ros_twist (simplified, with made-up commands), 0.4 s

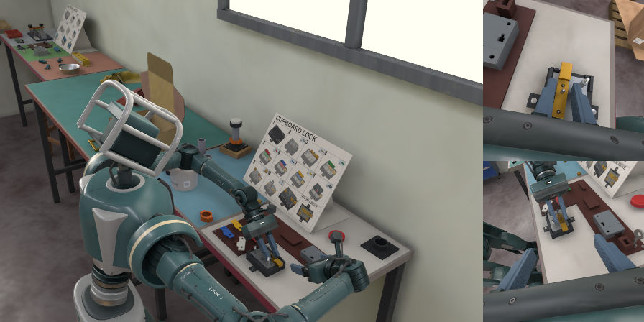R 433 -318 156, 9 86 -50, 100 -10 0, 89. L 441 -127 43, 6 -71 -70, -100 -8 0, 24. Base. Camera -264 -1075 1024, 46 75 -48, 86 -51 2

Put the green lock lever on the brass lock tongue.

right_twist: {linear: {x: 0.000, y: 0.000, z: 0.000}, angular: {x: 0.00, y: 0.00, z: 0.00}}
right_gripper: {position: 0.089}
left_twist: {linear: {x: 0.017, y: 0.058, z: 0.069}, angular: {x: 0.00, y: 0.00, z: 0.00}}
left_gripper: {position: 0.024}
cmd_vel: {linear: {x: 0.000, y: 0.000}, angular: {z: 0.000}}
